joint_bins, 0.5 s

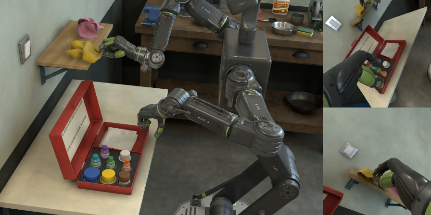R joints 127 -1 -136 109 -161 92 -41, 586 5 1177, 91 -3 -42, 42 -1 91, 0, tips 17 45 122, 24 58 125, 6 54 124, -10 43 56, -22 42 51. L joints 87 104 -78 130 106 -55 -15, 339 337 1053, 8 -6 -100, -78 62 -10, 40, tips 15 -19 124, 24 -74 125, 6 -75 125, -10 -40 66, -22 -39 60. Torso joints 439. Base. Camera 210 1626 1965, 6 -84 -53, -99 -10 5

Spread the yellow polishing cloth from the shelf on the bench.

147 152 158 143 163 103 93 0 128 129 128 128 128 128 128 128 128 128 128 128 128 128 128 128 128 128 128 128 128 127 106 128 128 128 128 128 128 128 128 128 128 128 128 128 128 128 128 128 128 128
